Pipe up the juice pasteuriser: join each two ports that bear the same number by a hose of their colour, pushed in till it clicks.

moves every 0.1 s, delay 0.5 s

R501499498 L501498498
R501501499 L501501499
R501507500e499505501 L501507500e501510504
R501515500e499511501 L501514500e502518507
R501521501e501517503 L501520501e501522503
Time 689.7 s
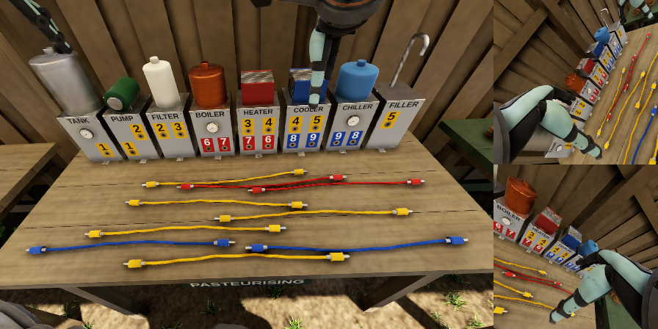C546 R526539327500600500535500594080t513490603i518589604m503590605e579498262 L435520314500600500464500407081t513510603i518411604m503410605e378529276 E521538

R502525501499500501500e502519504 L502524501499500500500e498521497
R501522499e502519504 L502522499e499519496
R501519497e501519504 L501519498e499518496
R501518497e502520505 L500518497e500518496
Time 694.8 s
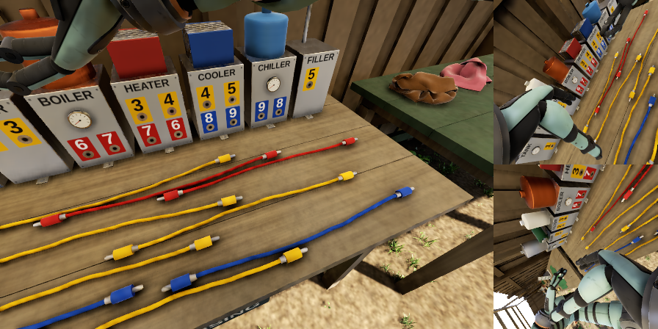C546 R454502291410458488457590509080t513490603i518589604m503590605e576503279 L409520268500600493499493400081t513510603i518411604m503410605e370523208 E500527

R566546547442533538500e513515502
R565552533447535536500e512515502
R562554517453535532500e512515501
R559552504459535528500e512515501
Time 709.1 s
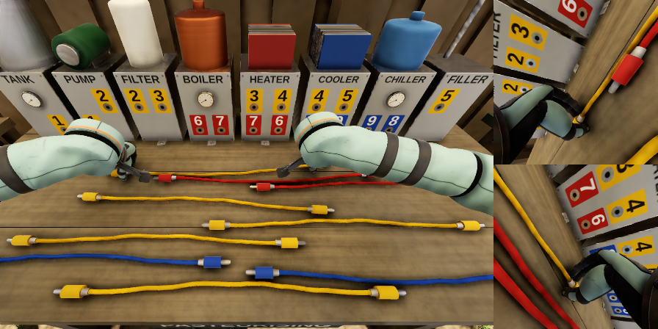C546 R541597344533594507494495600021t512522605i518556605m504557605e596558285 L427597338466594503505505400022t513478604i518443605m504443605e383553268 E500527

Ri500492499 Li500505500m500499499
Rt500499499i500491499 Li500505500
Rt501509498i500493498m500497499 Li500507499
Rt502518495i499491496m500494498 Lt500493499i500506498m500502500
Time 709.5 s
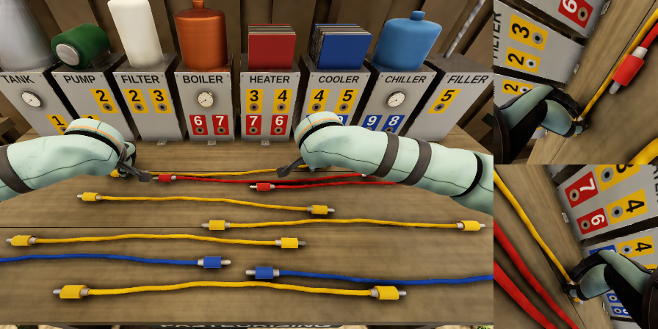C546 R541597344533594507494495600011t513528605i518551606m503552606e596558285 L427597338466594503505506400012t513473605i518449605m504449606e383553268 E500527

Rt502523491i499488493m500493497 Lt501486496i500510496m500505499
Rt502522492i499486493m500493498 Lt502480493i499513494m500506498
Lm500507497
Ri499485494
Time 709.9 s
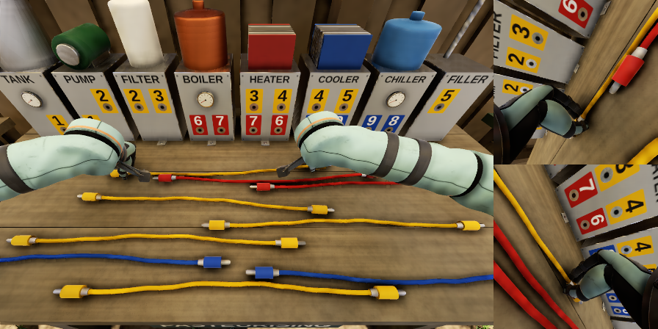C546 R541597344533594507494495600011t513526605i518547607m503553605e596558285 L427596338466594503505506400012t513475604i518452606m504448605e383553268 E500527

hold
Li499513494
hold
R500494498 L500494498500501500500
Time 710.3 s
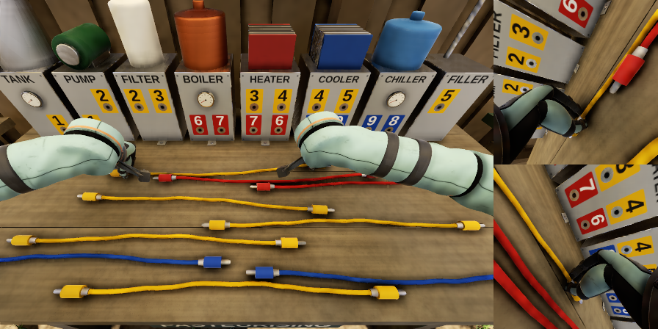C546 R541597344533594507494495600006t513531604i518548606m503552605e596558285 L427596338466594503506506400007t513471604i518454606m503449605e383553268 E500527

R500483498 L500482498
R500468496501497500500t501517494i499487495m501494498 L501467497500503500500t501488496i501510496m501504499
R500455492500493500500t501514495i499489496m501495498 L501455493500507500500
R500454487500487500500 L503454489500514500500
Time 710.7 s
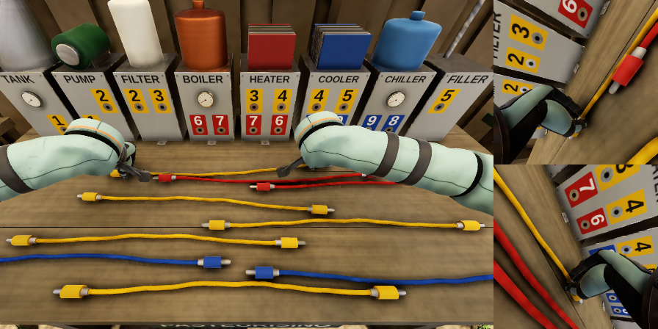C546 R541597344533594507494495600006t513531604i518548606m503552605e596558285 L427597338466594503505506400007t513471604i516454605m503450605e383553268 E500527

R499462482500480500500t501516494i498487495m500494497 L506462485500522500500t501487496m500505498
R498473480500475500500t501518493i498486494m500493497 L512473484500527500500t502485495i500512496m500506498
R497482481500474500500t502520492i498485493m500492497 L518482485500528500500t502483494i500513495
R496488483500474500500 L524488487499528500500t502482493i499514494m500506497
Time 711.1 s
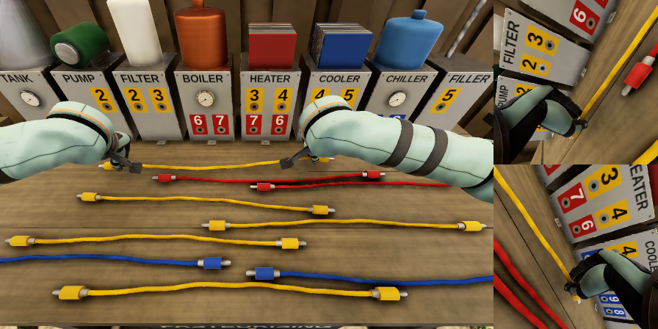C546 R541587342533594508490495599006t513531604i518548606m503552606e597554284 L427587337466594505501505400007t513472604i516454605m503449605e382549266 E500527

R495492485500474500500 L528492488499529500500t502481493m500506497
R493495486500474501500 L533495490500529499500
R488497488500473501500 L538497492501528498500
R482500491501473501500 L544500495501528498500
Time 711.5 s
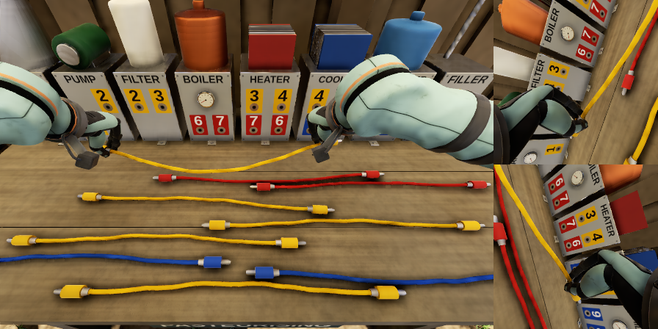C546 R540572336529594519459494591006t513531604i517548606m503552605e604547280 L431572332469594517467506406007t513472604i518454606m503450605e378542259 E500527

R477503494502474502500 L550503497502528498500
R474504496502475502500 L554505499502528498500
R472505497502475502500 L557505500502527497500
R472505498503477503500 L554505501503524497500
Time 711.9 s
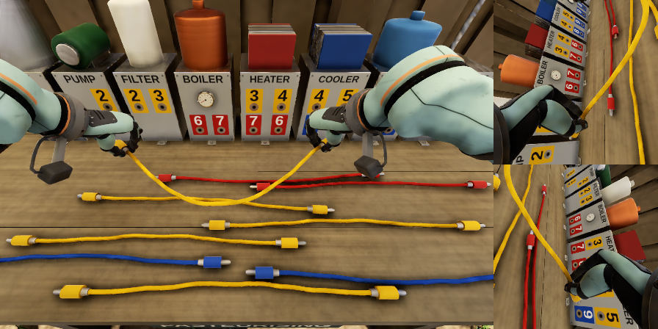C546 R536569329519594529426494568006t512531604i515548606m503551605e610549275 L444569327479594528430506429007t512472604i516455605m503450605e376542258 E500527

R474506499502481503500 L548505502503521497500
R479504499502485502500 L538505501502516498500
R485502499502490501500 L526503500502511499500
R491501499501494501500 L515500500501506499500
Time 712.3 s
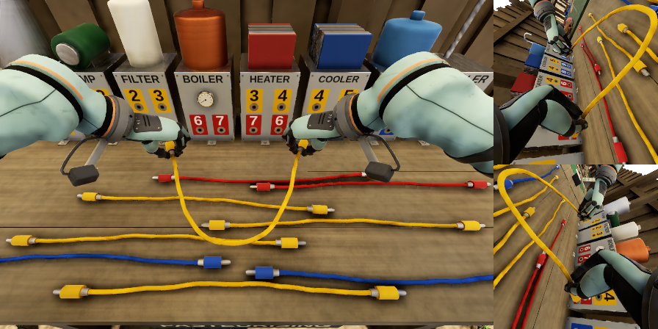C546 R525571327504593536406491533006t512531604i515548606m503551605e609556276 L467571327496593536407509465007t512472604i516455605m503450605e384549269 E500527

L506499499
hold
hold
hold
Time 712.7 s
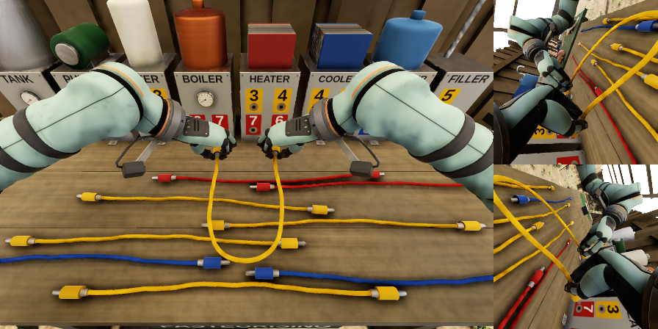C546 R514574327490592538401487506006t512531604i515548606m503551605e602563280 L487574328509592538401513494007t512472604i516455605m503450605e397557280 E500527

hold
hold
L499499499
hold
hold
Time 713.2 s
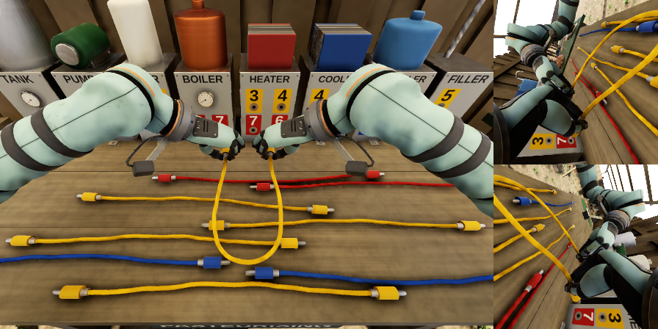C546 R512574328488592539401486503006t512531604i515548606m503551605e600564281 L490574328511592538401513497007t512472604i516455605m503450605e400558282 E500527

L500498499
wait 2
B500505500
B500512500
B500521500
B500530500
B499538500
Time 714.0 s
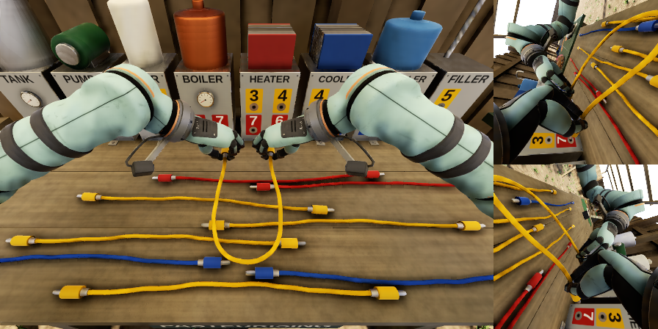C546 R512574328488592539401486503006t512531604i515548606m503551605e600564281 L490574328511592538401513497007t512472604i516455605m503450605e399558282 E500527

B499545500
R499498498 B500551500
B500556500
B499560500
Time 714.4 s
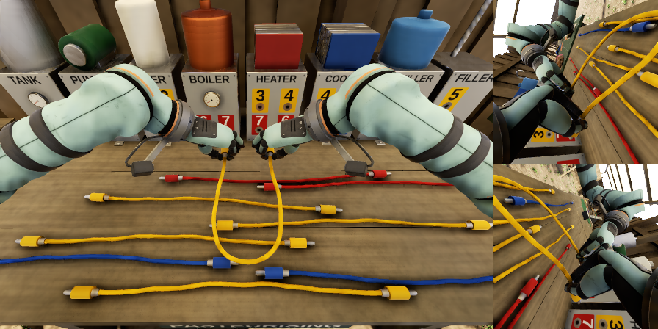C546 R512574328488591539401486503006t512531604i515548606m503551605e600564281 L489574328511592538401513497007t512472604i516455605m503450605e400558282 E500527

B499564500
B499567500
B499568500
B500568500
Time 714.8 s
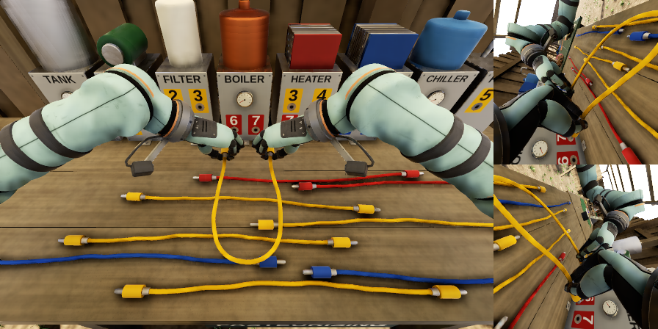C546 R512574328488591539401486503006t512531604i515548606m503551605e603564281 L489574328511592538401513497007t512472604i516455605m503450605e402559282 E500527

B500567500
B499564500
B499560500
B500556500
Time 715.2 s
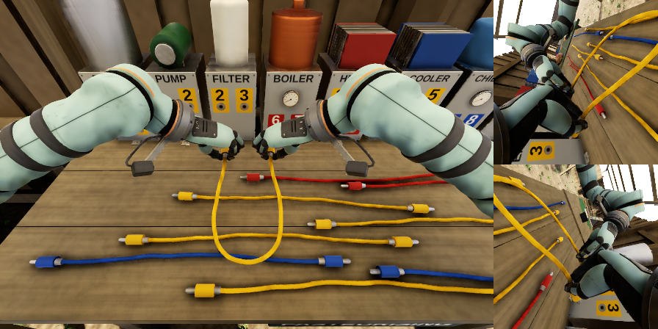C546 R512574328488591539401486503006t512531604i515548606m503551605e604564281 L490574328511592538401513497007t512472604i516455605m503450605e403558282 E500527

B500551500
B499545499
B499538499
B500530500
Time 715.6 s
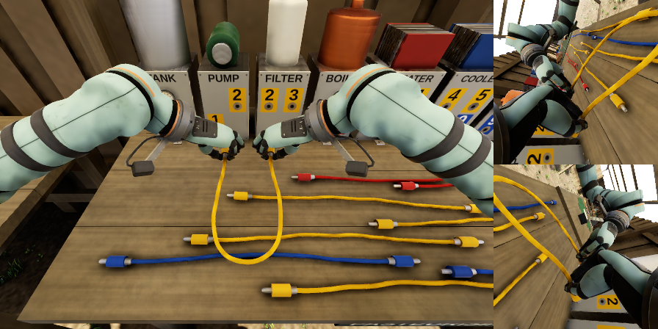C546 R513574328488592538401486503006t512531604i515548606m503551605e604564281 L490575328511592538401514497007t512472604i516455605m503450605e403558282 E500527

B500521500
B500513500
hold
hold
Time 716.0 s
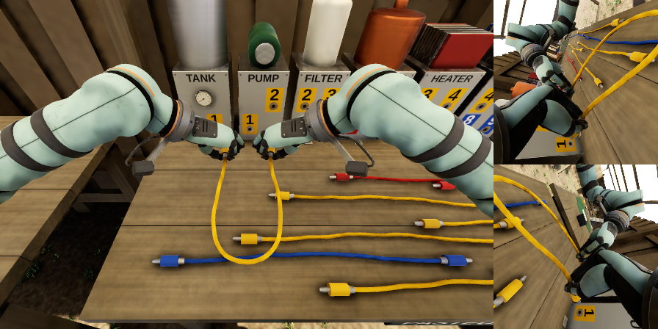C546 R513574328488592538401486503006t512531604i515548606m503551605e603564281 L490575328511592538401514497007t512472604i516455605m503450605e402558282 E500527

R502499500 L502499500 B500500500
R500504508501499500500 L500504508
R498510517501498500500 L498510518499501500500
R499516528501497500500 L498516528
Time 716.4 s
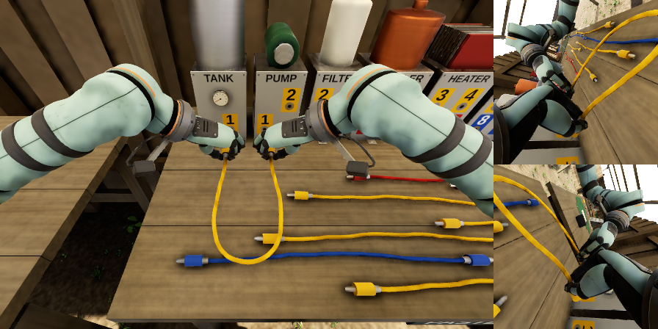C546 R513574328488592539401486503006t512531604i515548606m503551605e602564281 L490574328511592538401514497007t512472604i516455605m503450605e401558282 E500527

R500520536502497500500 L500520535499501500500
R500520537502497500500 L500520537
R500517533502498500500 L499518534500500500500
R500511525 L499512525
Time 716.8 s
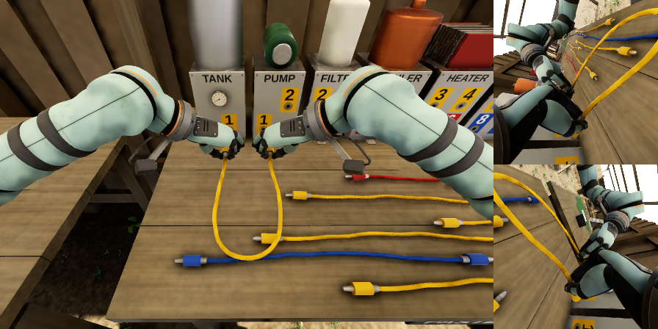C546 R512576331488591539401486502006t512531604i515548606m503551605e599565282 L490576331511592538401513497007t512472604i516455605m503450605e400559283 E500527

R500505516 L500506516
R500501507501500500500 L500502507
L500499501
hold
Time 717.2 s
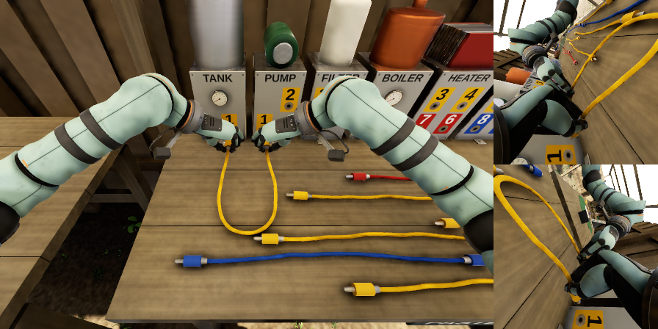C546 R512585346485591539401486496006t512531604i515548606m503551605e592570284 L489585346512593536401513499007t512472604i516455605m503450605e407564285 E500527

hold
R501498505 L498498505
R502497510 L497498511
R501497510 L498498511
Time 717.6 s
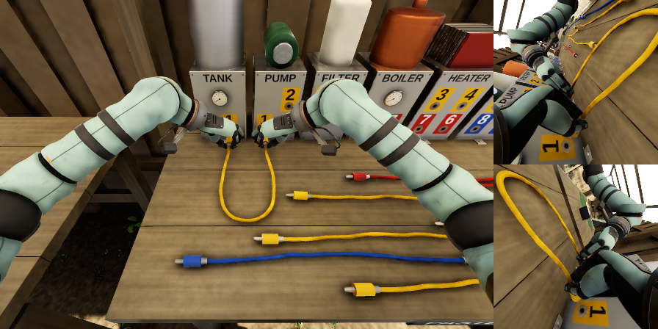C546 R512588353485590541401486496006t512531604i515548606m503551605e587572286 L489589353512593536401514499007t512472604i515455605m503450605e412567287 E500527

R500498507 L499497508
R500498505 L500497505
R500498505 L500498504
R500500506 L500500505
R500501506 L500501506
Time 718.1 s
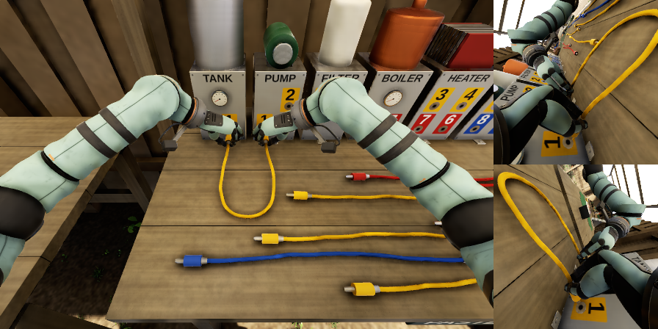C546 R513588355485590541401486496006t512531604i515548606m503551605e586571286 L489588356512593536401514498007t512472604i516455605m503450605e414566288 E500527

hold
R501500503 L499500503500500500500
hold
hold
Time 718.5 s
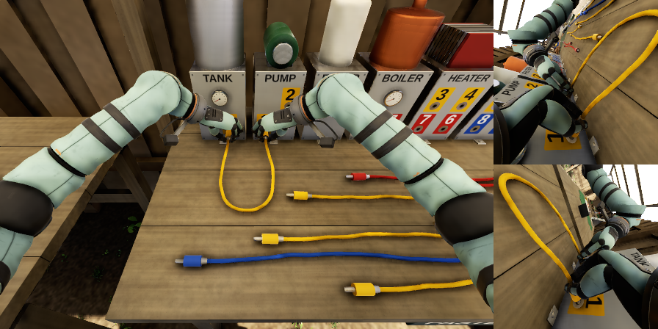C546 R513588359485590541401486496006t512531604i515548606m503552605e583570288 L489588359512593536401513499007t512472604i516455605m503450605e417566289 E500527

R501501505t502523490i502483493m501492497 L499500505t502477491i501515493m501507498
R501501508t503528486i501479490m501490495 L499501508t503472488i500519491m501509497
R502502509t503529485 L499501510t503471486i501520490
R502502508 L498501509m500509496
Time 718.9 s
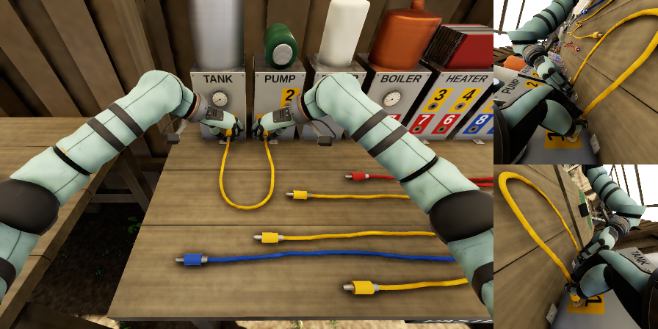C545 R513589361485590541401486496006t513531605i515548606m503551605e582571289 L489589361512593536401514499007t513472604i516455605m503451604e418566291 E500527

R502501510 L497501510m500510496
R503503512 L496503513
R503504513 L496505514
R503504514 L496505514
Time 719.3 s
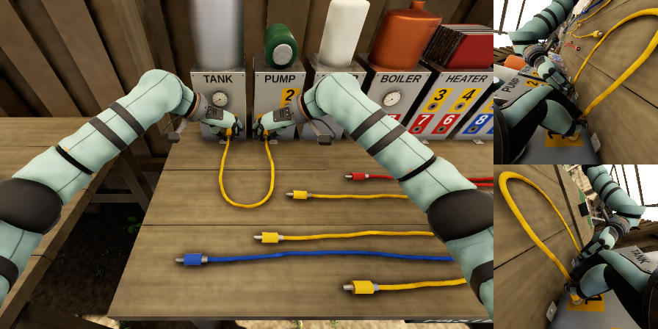C545 R513589362485590541401486496006t514531605i519547606m504551605e581570290 L489589363513593536401514499007t514472604i516455605m504451605e420566291 E500527

R502504513500502499500
hold
hold
R503504511t497528486i495477489m499488496
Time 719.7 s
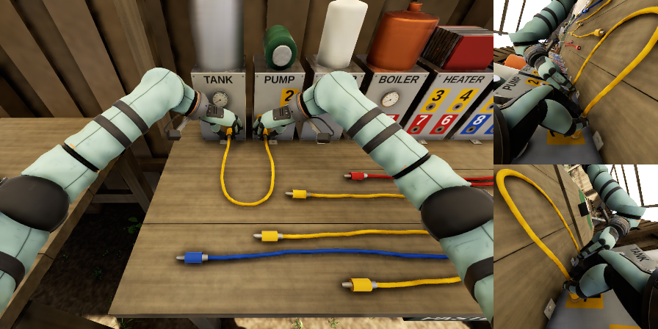C545 R513589365485590541401486495005t517532604i520548606m505552605e579570292 L489589366513592536401514500006t517471604i517454606m504450605e422566294 E500527

R503505513t497529485i495476489
Ri495476488
Ri495475488 L496504510
hold
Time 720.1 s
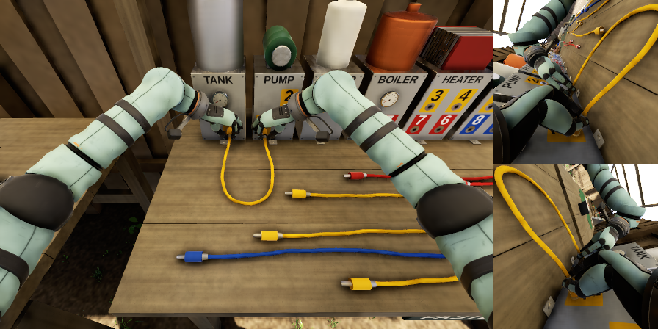C545 R513589367485590541401486495005t520533604i521549606m505552605e577570293 L488589367513592536401514500006t517470604i518453606m504450605e423566295 E500527

hold
R502502504t497525487i496477489m501488495 L497502505t499475489i498520491m500510496
R501500499t496522489i496478490m501489496 L499500500t498477490i499519491m500509496
R500499497t497521490i497479491m501490496 L500499497t498478491i498518492m500509497
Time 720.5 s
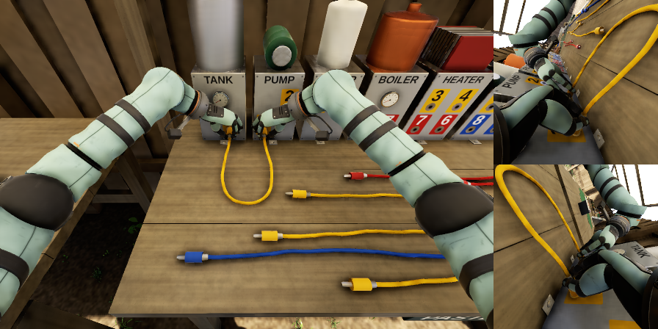C545 R513590368485590541401486495005t520534603i520550607m503553605e577570293 L489589367513592536401514500006t517470604i518453606m504450605e423566295 E500527

R500498496t497520491i497480492 L500499495t498479491
Rt497520491i498481492m501491497 Lt499479492i498516493m500508497
Rt498519491 Lt499479492
R501498498t498519492i499482493 L499498497t499479492
Ri498483493 Li492512495
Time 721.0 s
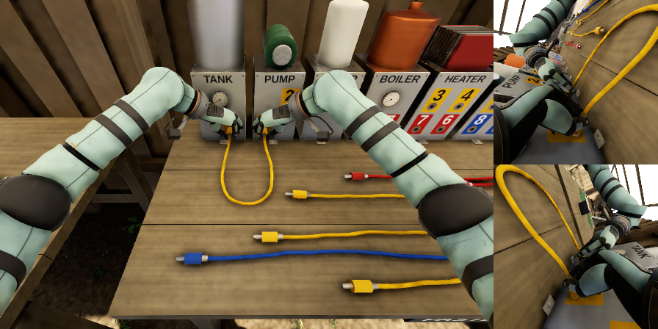C545 R513589365486590541401486496005t519534604i519550607m503553605e578570291 L489589365513592536401514499006t517471604i519454606m504450605e422565293 E500527

Rt498518492m501492497 Lt500480492
Rt498512495i500489495m500495498 Lt500486495i495508496m500504498
R501498498t497500499i499499498m500500499 Lt500498499i500497499m499498500
Rt496491500i500506499m500504500 Lt500506500i501490499m499494500
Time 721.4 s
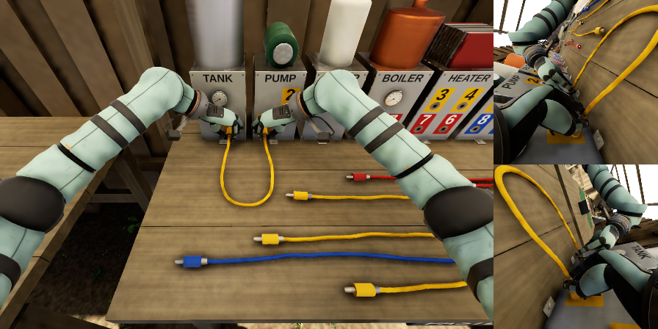C546 R513589363486590541401486496006t517532604i519549607m503553605e580569289 L489588363512592536401514499006t515472604i524456605m504450605e420565290 E500527

Rt496490500i499507499 Lt499507500i500489499m500494500
Rt496489500i500507499m501503500 Lt499507500i499490499m500494500
Rt498495500i499504500 Lt499504500i500496500m500498500
Ri500501500 Lt500501500
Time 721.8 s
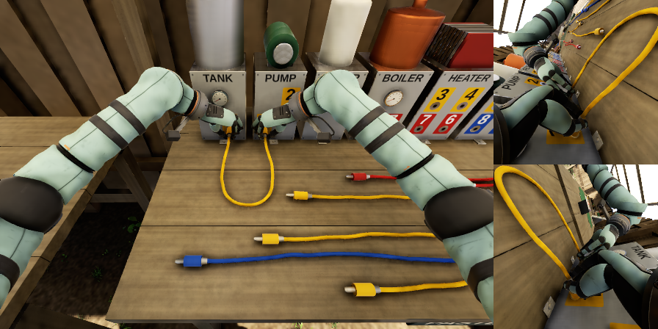C546 R513589363486590541401486497007t517532604i519549606m503553605e580569289 L489588363512593536401514499007t513471604i518454606m504449605e420565290 E500527

Rt500501500
L500498498
R500497498 Li500501500
R500496498 L500497498
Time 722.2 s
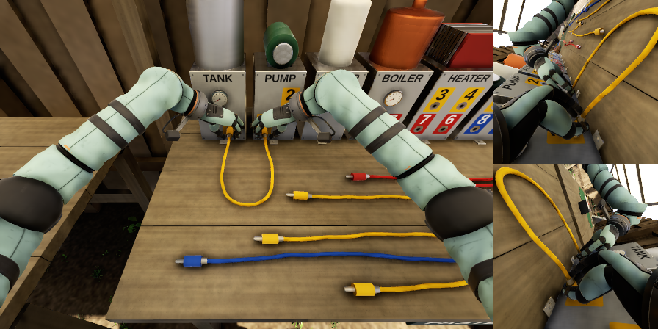C546 R513589363486590541401486497020t513523604i518556605m503556605e580569289 L489588363512593536401514499021t513477604i518444605m503444605e420565290 E500527

R501495498 L500495497
R503489495500502500500 L499489495500499500500
R506481491500505500500 L499482493500496500500
R513475486499512500500 L501477487500490500500
R521473481498519500500 L501475482499484501500
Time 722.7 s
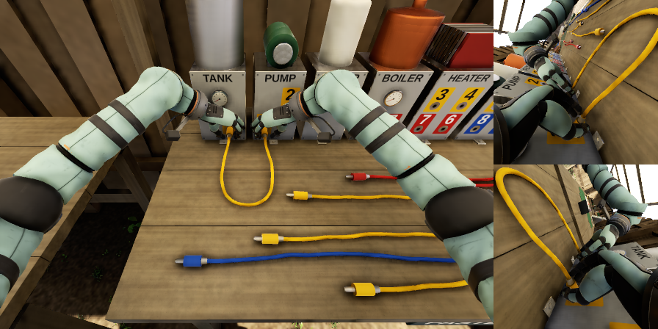C546 R513589363486590541401486497023t512522604i518557605m504557605e580569289 L489588363512593536401514499023t513478604i518443605m503443605e420565290 E500527

R526475477498524500500 L502477479499480501500
R528478476498527500500 L503481479499478501500
R529482477498528501500 L504484480498477500500
R530485478497528501500 L504487480498477500500
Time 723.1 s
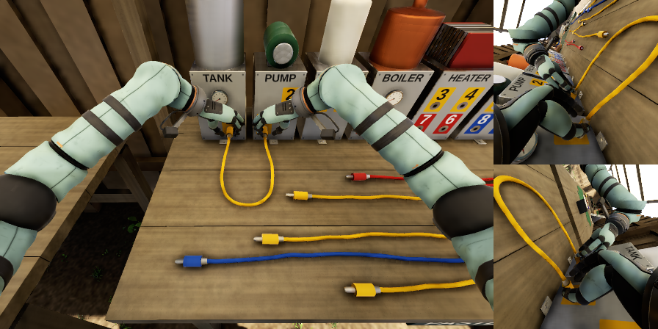C546 R515584361488590541401487500022t512522604i518557605m504557605e583567288 L488584361511593536401514496022t513478604i518444605m503443605e418563290 E500527

R534488477497528500500 L504491479498477501500
R538490476497528500500 L503493478498476501500
R544493474497528500500 L504494477498475500500
R548497473497527500500 L504496476499476500500
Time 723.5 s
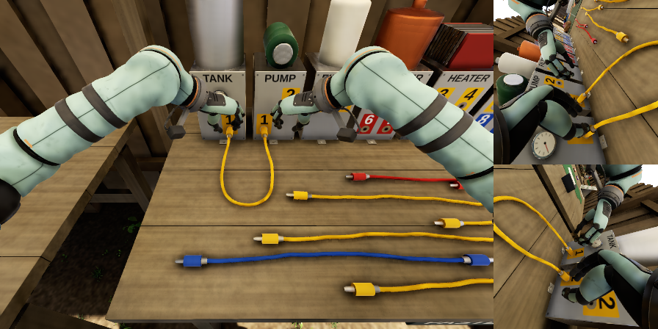C546 R526574352503591541407487535022t512522604i518557605m504557605e598561283 L489575353499593537406512467022t513478604i518444605m503443605e411555289 E500527

R551501473497525500500 L504499477499477501500
R552503474497523499500 L504502478498478501500
R552506475497521499500 L503504478498480500500
R552508475498519500500 L502506479499481500500
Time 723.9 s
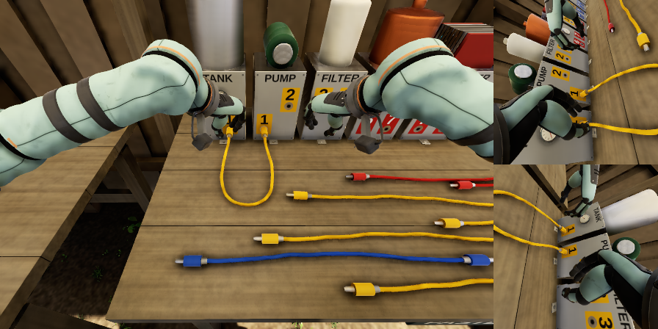C546 R542569342518592533431488571022t512522604i518557605m504557605e610552274 L490571344485594532424510436022t513478604i518444605m503443605e411547289 E500527

R552509475498518500500 L503507480499482501500
R552509476498518500500 L503506480498482501500
R547508479498516500500 L502505482499484500500
R539506482498513499500 L502505484499486500500
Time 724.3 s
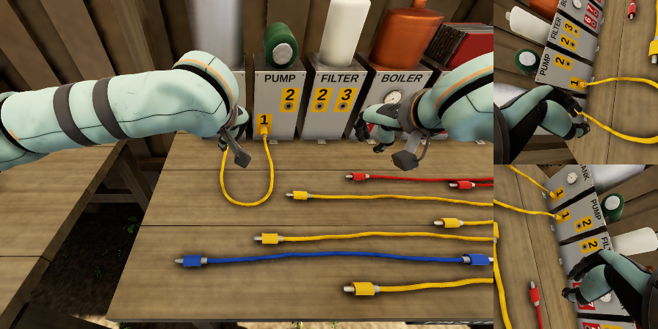C546 R565569330529593521463491592022t512522604i518557605m504557605e622543259 L491571334474594523451508413022t513478604i518444605m503443605e418539291 E500527

R528504486498510499500 L500503489499490500500
R518502491499507500500 L500501493499494500500
R508500495 L499500496500497500500
L499499498500499500500
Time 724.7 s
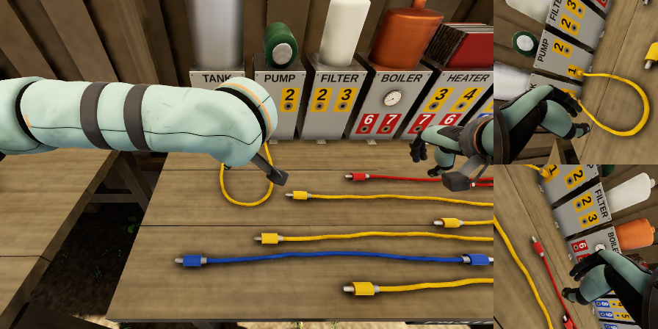C546 R588574319533594510490492599022t512522604i518557605m504557605e629534239 L492575325468594513477506403022t513478604i518444605m503443605e426531292 E500527

hold
R499498499
B500499500
B500492500
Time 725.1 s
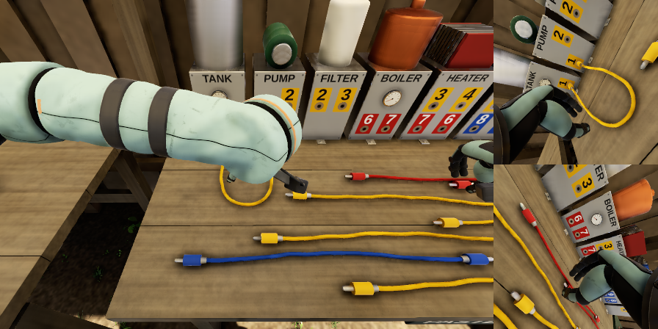C546 R602577313534594503506495600022t512522604i518557605m504557605e629527228 L493577320466594507493505400022t513478604i518444605m503443605e431526292 E500527

B500479500
R503500499 B500465500
B500453500
B500446500
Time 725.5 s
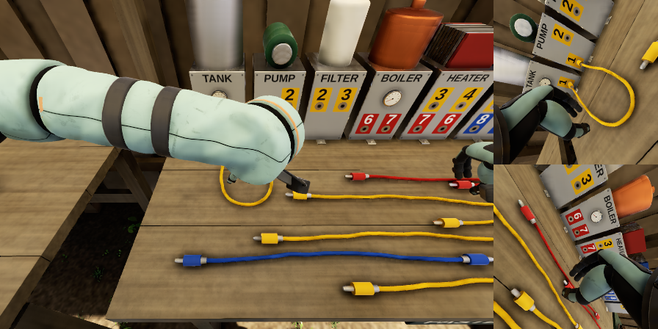C546 R603577313534594503507495600022t512522604i518557605m504557605e629526227 L493577320466594507494505400022t513478604i518444605m503443605e432525291 E500527

B500444500
B500445500
B500451500
B500462500
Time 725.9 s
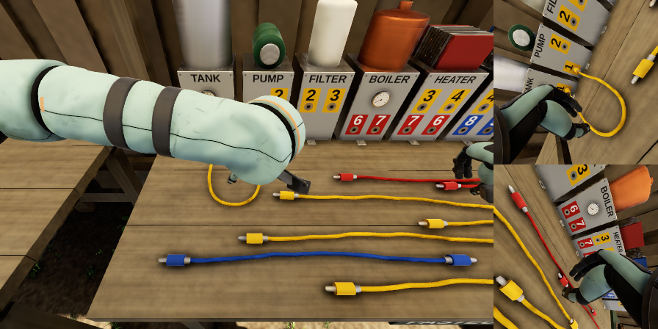C546 R603576313535594503507495600022t512522604i518557605m504557605e628526227 L494577320467594507494505400022t513478604i518444605m503443605e431525292 E500527

B500475500
B500489500
hold
hold
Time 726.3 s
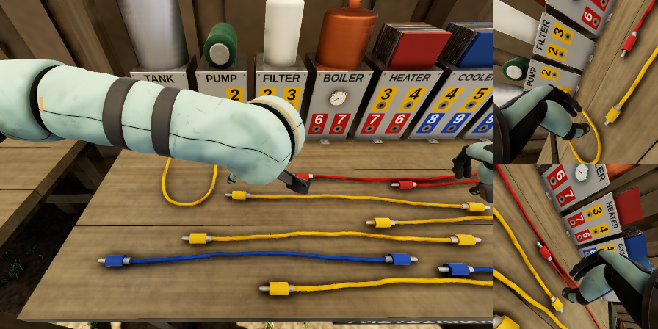C546 R602577313534594503507495600022t512522604i518557605m504557605e626526227 L493577320466594507494505400022t513478604i518444605m503443605e428525291 E500527

hold
hold
hold
hold
